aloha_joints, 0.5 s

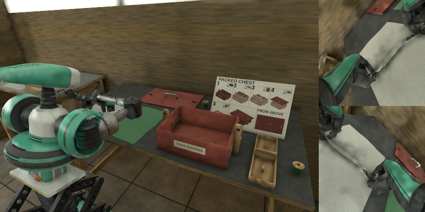R joints 100 8 -92 92 50 -78 79, 535 125 814, -2 0 -100, 98 18 -2, 0, tips 16 38 122, 17 54 122, 6 44 67, -10 40 59, -21 40 54. L joints 37 72 -21 115 63 -65 22, 538 322 814, -2 1 -100, -98 18 2, 0, tips 16 -40 121, 17 -55 122, 6 -44 70, -10 -40 62, -21 -39 56. Torso joints 146. Base. Camera -332 -797 1499, 77 44 -47, 47 -88 -6
[0.649, 1.256, -0.373, 2.008, 1.092, -1.137, 0.384, 0.00, 0.016, -0.040, 0.121, 0.017, -0.055, 0.122, 0.006, -0.044, 0.070, -0.010, -0.040, 0.062, -0.021, -0.039, 0.056, 1.752, 0.137, -1.608, 1.604, 0.876, -1.368, 1.371, 0.00, 0.016, 0.038, 0.122, 0.017, 0.054, 0.122, 0.006, 0.044, 0.067, -0.010, 0.040, 0.059, -0.021, 0.040, 0.054, 0.146, 0.000, 0.000, 0.000]

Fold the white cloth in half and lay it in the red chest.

[0.643, 1.263, -0.370, 2.013, 1.094, -1.133, 0.387, 0.01, 0.015, -0.035, 0.123, 0.016, -0.059, 0.125, 0.006, -0.044, 0.066, -0.010, -0.041, 0.060, -0.021, -0.041, 0.054, 1.751, 0.137, -1.608, 1.608, 0.875, -1.371, 1.374, 0.02, 0.015, 0.034, 0.123, 0.016, 0.058, 0.124, 0.006, 0.044, 0.068, -0.010, 0.041, 0.060, -0.022, 0.040, 0.055, 0.146, 0.000, 0.000, 0.000]
